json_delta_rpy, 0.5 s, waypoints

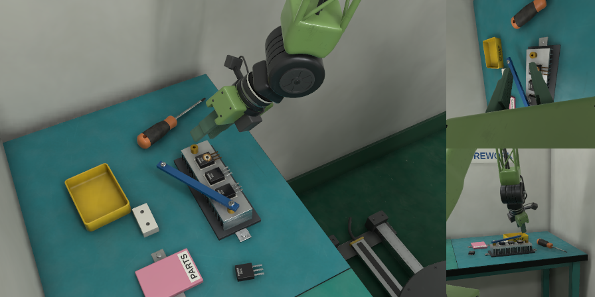R 772 -41 111, 63 7 -77, -53 -69 -49, 33. Base. Camera 625 533 769, 12 -64 -76, -99 -17 -1

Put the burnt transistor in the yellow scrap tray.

{"arm": {"position": {"x": -6.8, "y": -3.9, "z": -6.4}, "rotation": {"roll": 14.0, "pitch": 9.8, "yaw": -32.0}}}
